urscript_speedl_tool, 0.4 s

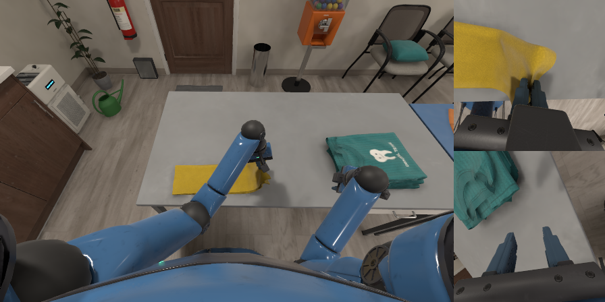R 430 655 297, 20 91 37, -31 42 -85, 44. L 145 665 378, 27 96 0, 96 -27 1, 9. Base. Head 0 56. Camera 1565, 0 83 56, 100 0 0

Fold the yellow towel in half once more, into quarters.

speedl(in_tool([0.000, 0.000, 0.000, 0.00, 0.00, 0.00]), a=5) # right
rq_move(136) # right
speedl(in_tool([-0.003, -0.057, -0.072, -0.23, 0.09, 0.00]), a=5) # left
rq_move(242) # left
set_base([0.000, 0.000, 0.000])
set_head([0.00, 0.00])
